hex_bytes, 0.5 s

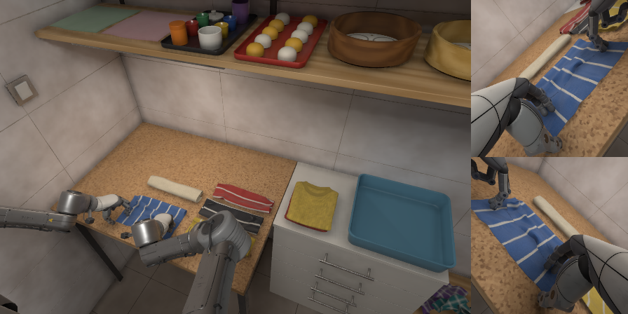R -332 990 603, 0 100 1, 12 -1 99, 41, tips 14 22 134, 26 79 136, 7 80 135, -11 44 71. L -538 990 692, 1 100 0, -66 1 -75, 46, tips 13 -18 134, 26 -79 135, 7 -81 135, -11 -43 71. Base. Camera 1806, -4 69 72, 100 5 0

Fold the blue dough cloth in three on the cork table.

7FE84D804800800800C6980784E7EE7FE7D07F38007BE7F58008008008037B77F7800800800CEC8047C67F67FE8187F58008357FC800800800800800800
